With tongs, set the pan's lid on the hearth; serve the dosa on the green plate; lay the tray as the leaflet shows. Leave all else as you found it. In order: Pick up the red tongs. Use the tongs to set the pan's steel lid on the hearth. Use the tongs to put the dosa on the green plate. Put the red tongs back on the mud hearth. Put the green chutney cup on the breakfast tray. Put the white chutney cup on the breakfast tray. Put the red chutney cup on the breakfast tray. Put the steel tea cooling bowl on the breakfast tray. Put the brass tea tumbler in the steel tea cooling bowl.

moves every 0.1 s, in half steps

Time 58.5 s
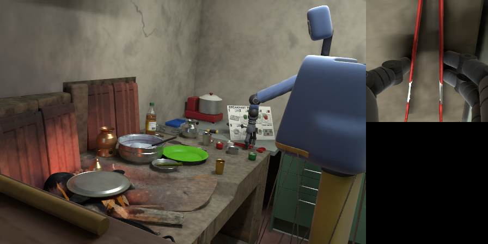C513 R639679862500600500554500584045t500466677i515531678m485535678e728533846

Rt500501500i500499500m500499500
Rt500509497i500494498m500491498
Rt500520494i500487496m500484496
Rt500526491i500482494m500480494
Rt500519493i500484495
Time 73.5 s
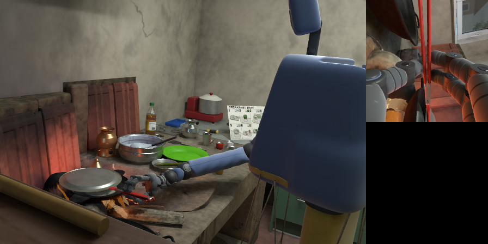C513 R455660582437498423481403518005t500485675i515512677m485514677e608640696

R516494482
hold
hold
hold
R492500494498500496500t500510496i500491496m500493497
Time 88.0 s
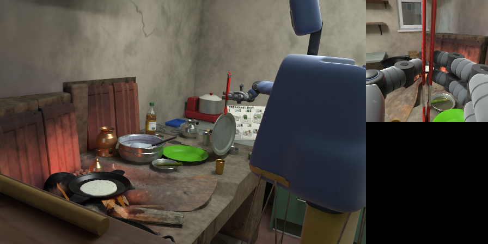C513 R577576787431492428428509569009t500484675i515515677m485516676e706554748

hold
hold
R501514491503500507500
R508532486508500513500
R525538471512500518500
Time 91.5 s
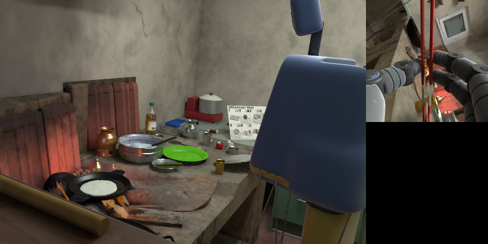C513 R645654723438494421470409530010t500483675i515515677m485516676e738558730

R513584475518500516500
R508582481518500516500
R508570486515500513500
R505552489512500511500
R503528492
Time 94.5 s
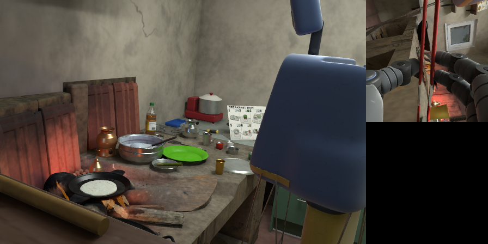C513 R656676712439497421484403516018t500479675i515519677m485520676e735564731

hold
R498488496t500504499i500498500m500500501
R498480496t500511496i500492498m500494499
R498468496t500519492i500485495m500487496
R496456499t500520491i500483493m500485494
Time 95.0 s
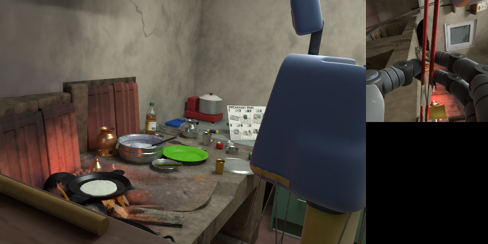C513 R656672712439497421484403516008t500485674i515515676m485516676e737561730

R484434508t500517493i500485494m500487495
R470418518m500488496
R452414515497500498500
R439422506493500495500i500485495m500488496
R440444491493500493500t500517492i500485494m500487495
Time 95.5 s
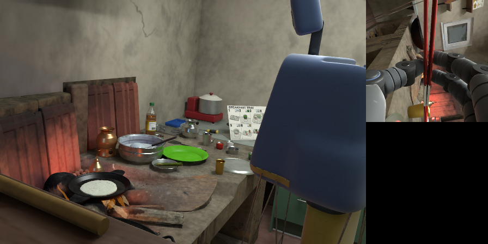C513 R647653716439497421482403517006t500486674i515514676m485514676e744553727

R444462485493500493500
R446470483493502493500
R433470477490502490500
R416470467486502485500e498510499
R401470459484502484500e490518503
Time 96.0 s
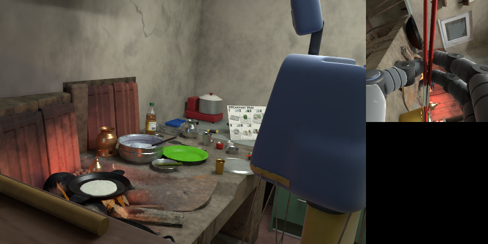C513 R629645711440496420472407525006t500486674i515514676m485514676e746552725

R397468458483504483500
R397468455483504483500
R398468454484504481500
R397470455484502481500
R397470455483502483500
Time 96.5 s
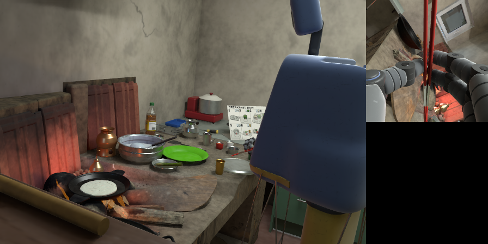C513 R602637701438495422458418539006t500486674i515514676m485514676e741561727

R397470455483502483500
R397468455486504482500e465546512
R398470454486504482500e458546514
R399472452486502482500
R398474449484502484500
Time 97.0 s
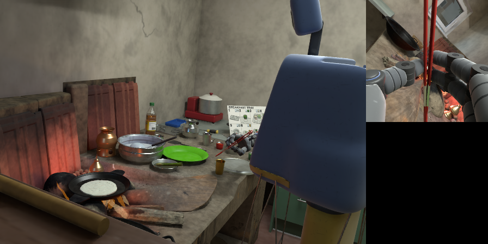C513 R574629690437493423447432550006t500486674i515514676m485514676e730574731

R400474448486502485500
R401476446486502485500
R402478445488502486500t500517493i500484494m500487495e434556509
R403480440489502487500
R401480439490502486500
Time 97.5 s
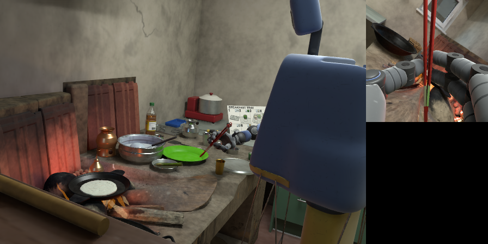C513 R548623677435492424439446558006t500486674i515514677m485514676e713590734

R402482437490502486500
R405484437491502489500
R406486435490502490500e417554499
R406486432491502489500
R407488431493500490500
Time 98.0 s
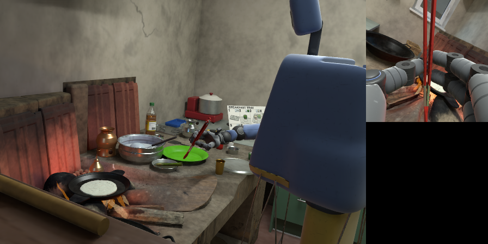C513 R523620662434491425434458563006t500486675i515514677m485514676e691605734

R408490426494500491500
R409492425494502491500
R410490423493502493500e404544483
R410492423495500494500
R410494423496500492500
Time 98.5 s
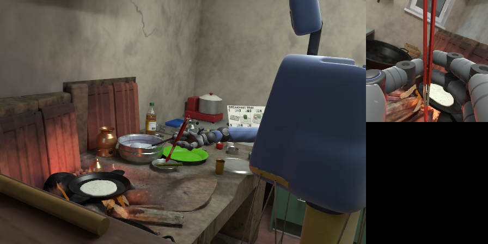C513 R499617644434491426431467565006t500486675i515514677m485514676e665618730

R410494423496502492500
R411494422495502494500e401534466
R411494422495502494500e400528465
R410494423494502491500e398526461
R412496424494500491500e401526456
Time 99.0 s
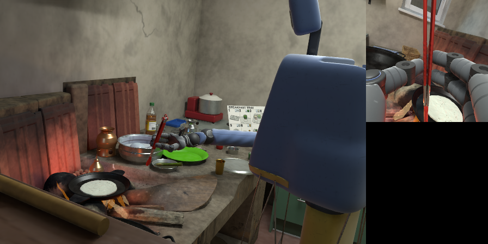C513 R475616625433491426430475567006t500486675i515514677m485514676e638627722

R412498427496500492500e402522455
R413506433495502494500e409518452
R417514438495502494500
R418526446496502492500
R421536456494500491500
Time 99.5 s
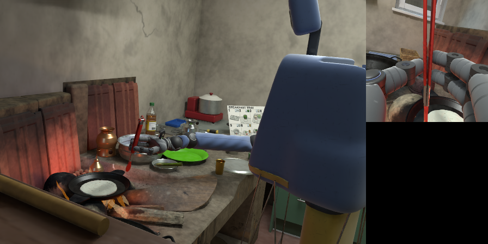C513 R452619610433491427429483568006t500486675i515514677m485514676e614632709

R422542461494500491500
R424546465496502492500e436508452
R435542471496502495500e446504459
R451534479496502495500
R470520486
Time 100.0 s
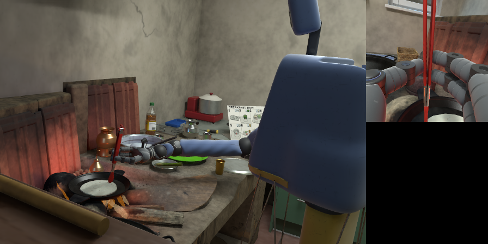C513 R434630603432490427428491569006t500486675i515514677m485514676e599634698

R489506492
R498500496
Ri500484492m500486494
hold
hold
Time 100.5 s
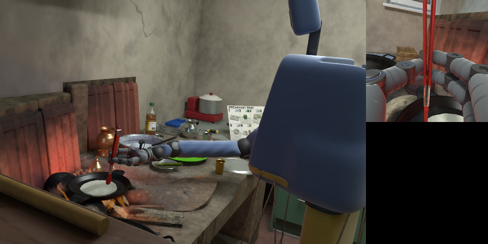C513 R432631603432491428428492569006t500486675i515513677m485514676e597634696

hold
R501500498
hold
R501500498
hold
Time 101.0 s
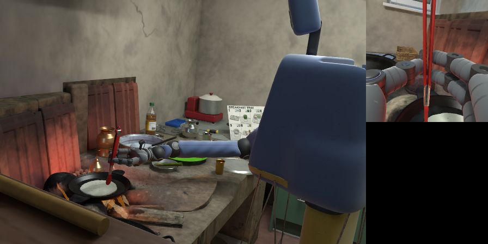C513 R432631603432491428428492569006t500486675i515513677m485514676e598634696

hold
R497512500
R493528503500500497500
R491536506
R490530503500500497500
